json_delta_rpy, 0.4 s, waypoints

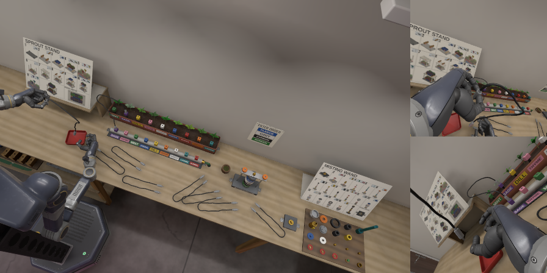R 458 -41 157, 37 93 2, 93 -37 -3, 18, tips 17 24 107, 17 70 108, 6 44 74, -10 40 66, -21 39 60. L 454 49 437, 22 -82 -52, -97 -25 -1, 2, tips 17 -34 106, 19 -56 108, 7 -45 62, -10 -43 56, -22 -42 51. Base. Camera -73 -760 1471, 53 4 -85, 30 -94 15

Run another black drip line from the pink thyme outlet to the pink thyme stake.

{"right": {"position": {"x": -4.9, "y": 34.1, "z": 32.8}, "rotation": {"roll": -13.2, "pitch": 20.9, "yaw": 8.9}, "grip": 0.18, "thumb": {"thumb_x": -0.1, "thumb_y": -0.1, "thumb_z": 0.0}, "index": {"index_x": -0.1, "index_y": 0.1, "index_z": -0.1}, "middle": {"middle_x": 0.1, "middle_y": 0.0, "middle_z": -0.5}, "ring": {"ring_x": -0.1, "ring_y": -0.2, "ring_z": 0.3}, "little": {"little_x": 0.3, "little_y": -0.1, "little_z": 0.1}}, "left": {"position": {"x": 0.0, "y": 0.1, "z": 0.0}, "grip": 0.00, "thumb": {"thumb_x": 2.0, "thumb_y": -14.0, "thumb_z": -7.0}, "index": {"index_x": 3.9, "index_y": 16.9, "index_z": -12.8}, "middle": {"middle_x": 0.0, "middle_y": 0.0, "middle_z": -0.1}, "ring": {"ring_x": -0.1, "ring_y": -0.3, "ring_z": -0.1}, "little": {"little_x": 0.4, "little_y": 0.0, "little_z": 0.0}}}
